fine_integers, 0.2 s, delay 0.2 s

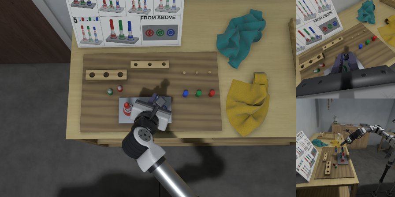R 764 -204 167, 67 -27 -69, -37 -93 1, 19. Base. Camera 573 -183 1001, 23 1 -97, -3 -100 -2
76377,-20350,16682,27075,-5215,11482,1904,0,0,0

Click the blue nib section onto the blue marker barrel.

75161,-21432,16063,27033,-5318,11467,0,26,0,0
